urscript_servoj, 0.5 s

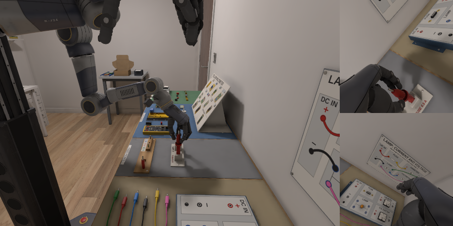R joints -39 102 59 101 -75 -101 -59, 488 -258 490, 0 0 -100, 100 0 0, 96, tips 15 -12 123, 21 106 124, 4 106 125, -13 107 122, -28 104 102. L joints -9 11 3 94 6 -69 -10, 507 126 109, -1 -1 -100, -96 27 0, 21, tips 15 -29 125, 24 -64 125, 6 -65 126, -10 -41 64, -22 -40 58. Torso joints 697. Base. Camera 548 -510 482, -11 92 -38, 99 12 0
servoj([-0.6769, 1.7816, 1.0309, 1.7673, -1.3026, -1.7546, -1.0285]) # right
rq_move(0) # right
set_thumb([0.015, -0.012, 0.123]) # right
set_index([0.021, 0.106, 0.124]) # right
set_middle([0.004, 0.106, 0.125]) # right
set_ring([-0.013, 0.107, 0.122]) # right
set_little([-0.028, 0.104, 0.102]) # right
servoj([-0.1565, 0.1981, 0.0450, 1.6459, 0.1035, -1.2097, -0.1683]) # left
rq_move(199) # left
set_thumb([0.015, -0.029, 0.125]) # left
set_index([0.024, -0.064, 0.125]) # left
set_middle([0.006, -0.065, 0.126]) # left
set_ring([-0.010, -0.041, 0.064]) # left
set_little([-0.022, -0.040, 0.058]) # left
set_torso([0.697])
set_base([0.000, 0.000, 0.0000])

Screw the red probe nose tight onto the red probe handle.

servoj([-0.6770, 1.7800, 1.0328, 1.7684, -1.3008, -1.7531, -1.0290]) # right
servoj([-0.6290, 0.3611, 0.2533, 1.4549, -0.6795, -1.5332, 1.1306]) # left
set_ring([-0.010, -0.041, 0.065]) # left
set_little([-0.021, -0.039, 0.060]) # left
